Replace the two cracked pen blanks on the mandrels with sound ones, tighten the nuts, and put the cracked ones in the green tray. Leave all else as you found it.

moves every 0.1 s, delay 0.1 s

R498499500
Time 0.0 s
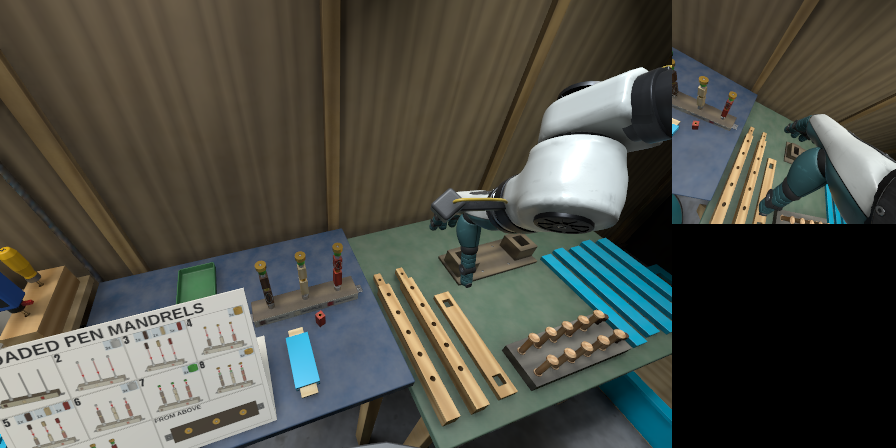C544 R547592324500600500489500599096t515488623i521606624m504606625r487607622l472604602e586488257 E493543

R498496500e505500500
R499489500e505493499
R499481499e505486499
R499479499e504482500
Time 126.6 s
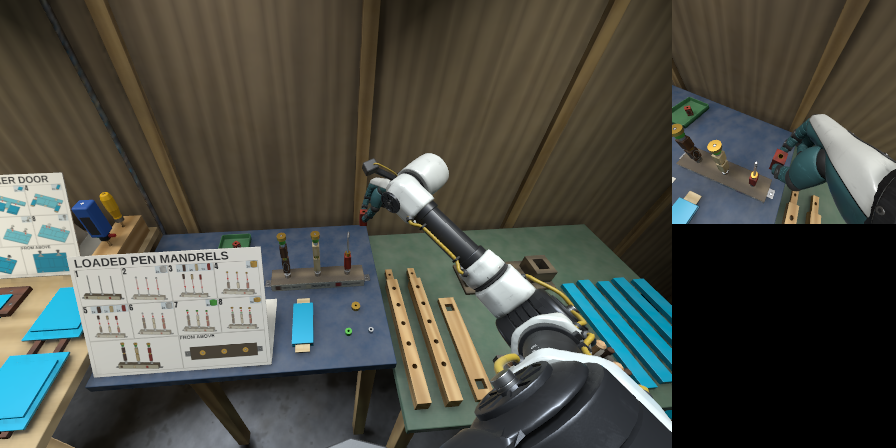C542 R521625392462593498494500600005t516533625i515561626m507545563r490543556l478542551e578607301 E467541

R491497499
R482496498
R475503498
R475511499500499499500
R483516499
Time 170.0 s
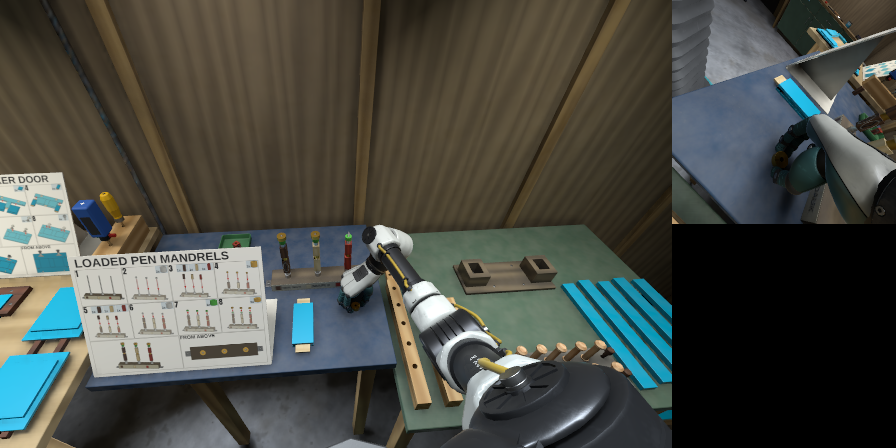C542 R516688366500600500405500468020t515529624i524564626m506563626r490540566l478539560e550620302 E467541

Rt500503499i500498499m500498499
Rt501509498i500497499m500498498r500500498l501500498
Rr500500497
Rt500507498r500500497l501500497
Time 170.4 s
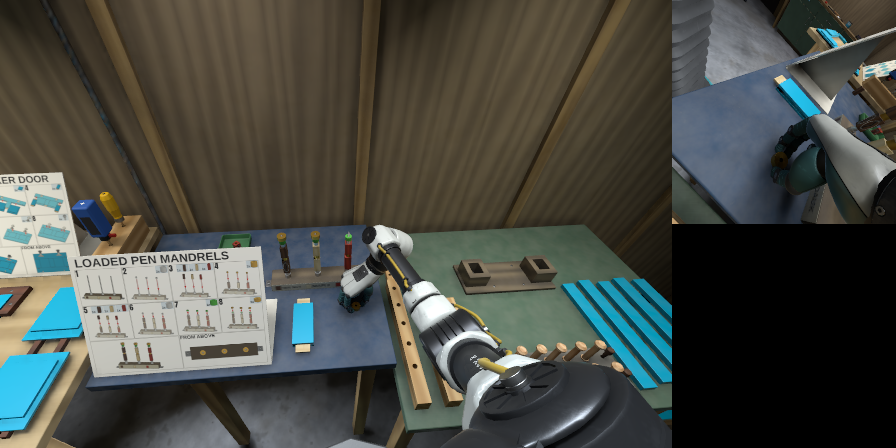C542 R516688366500600500405500468018t515529624i524563626m506562625r490540564l479539558e550620302 E467541

Rt500507498i499496498r500500497
Rr500500497l500500498
Rt501508498i499494498m500496498r500500497l500500498
Rr500500497l500501498
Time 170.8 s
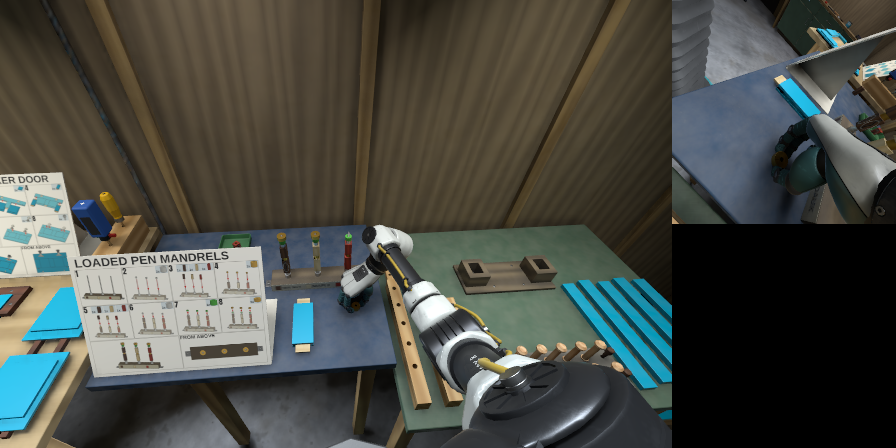C542 R516688366500600500405500468018t515530624i524563625m506562625r490540561l479539556e550620302 E467541

Rt501509498r500500497l501501498
R500496498i499495499m500496499l500501498
R500488499r500501498l500501498
R500478499t501510498i499494499
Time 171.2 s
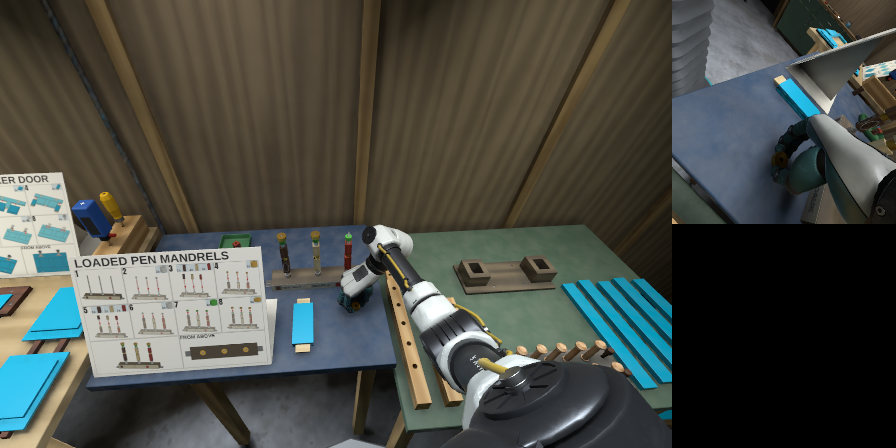C542 R516686366500600500405500467017t515530624i524563625m506561625r490540558l479541553e551621301 E467541

R500465499l500501498
R500454499m500495498r499501499
R499447502
R498444505t501512497i499493498r500501499
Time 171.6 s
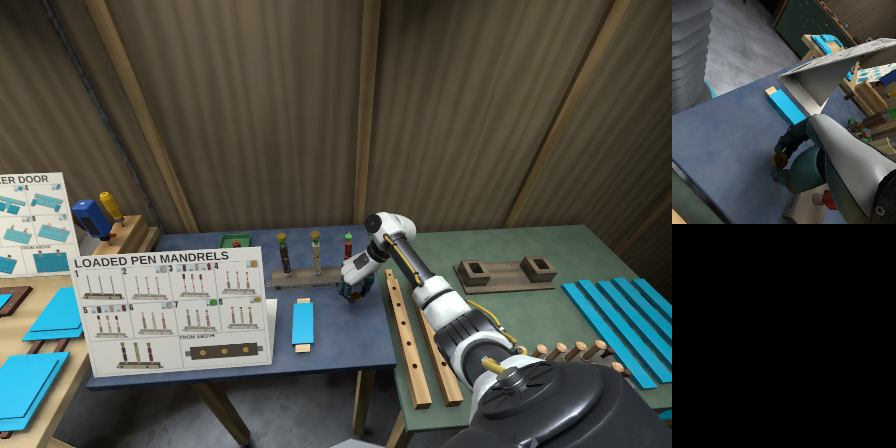C542 R516673366500600500405501468017t515530624i524562626m506561625r490541557l478542551e556619301 E467541

R497445510r500502499
R496446517
R494450524
R492452529
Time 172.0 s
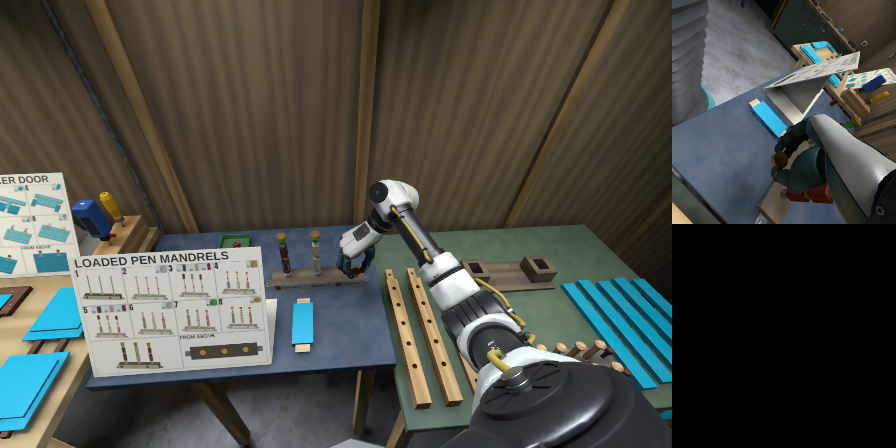C542 R514650373500600500405500468017t515530624i524562626m506561625r490543556l478542551e557612309 E467541

R491456532
R491458534
R492468534
R493479531
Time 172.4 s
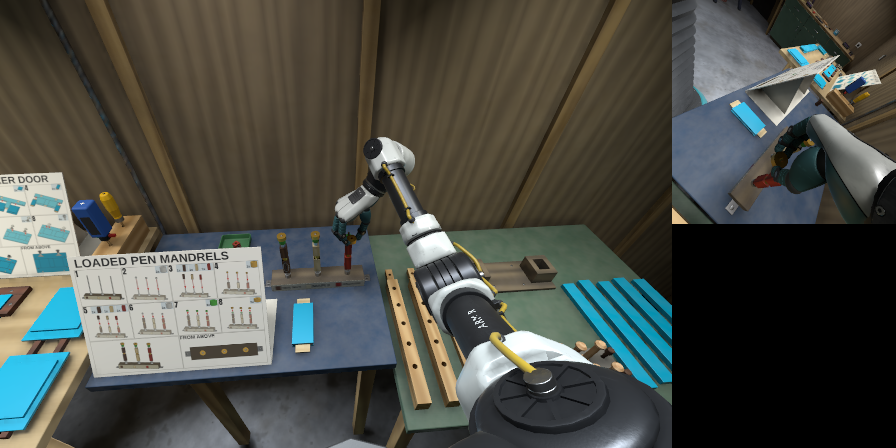C542 R512636385500600499405500468017t515530624i524562626m506561625r490543556l478542551e547603318 E467541

R495496518
R497506506501500500500
R500509499
hold
